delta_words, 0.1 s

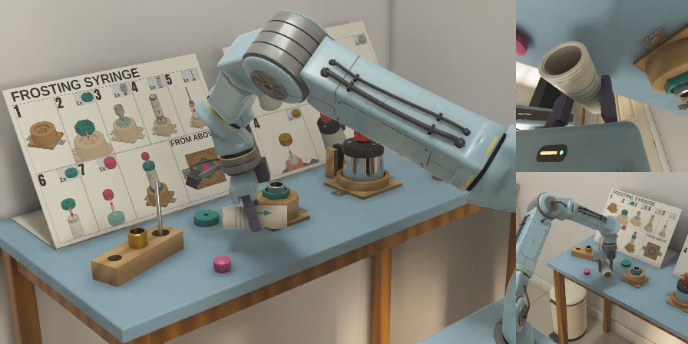R -23 586 1383, 24 97 -1, 3 1 100, 39. Base. Camera 644, -1 34 94, 100 3 0

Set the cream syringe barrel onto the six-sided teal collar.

R up 11 away 5 ccw 23 close 10 B500500500
